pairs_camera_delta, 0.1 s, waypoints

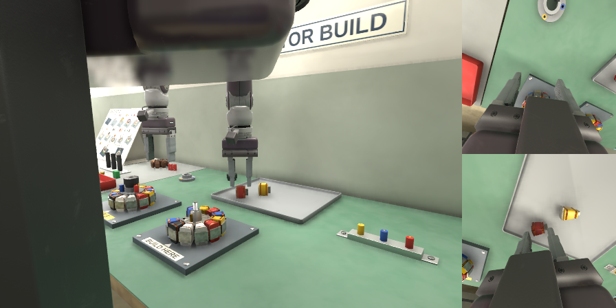R 27 76 762, 2 99 16, 100 -1 -8, 35. L -221 9 858, 2 99 16, 91 5 -40, 71. Base. Camera 259, -2 -99 -17

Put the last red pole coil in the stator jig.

R: position x=+0 y=+3 z=+0 grip=+1 | L: position x=+0 y=+0 z=+0 rotation rx=-0.1 ry=+0.3 rz=+0.1 | base forward=+0 left=+0 turn_left=+0.1
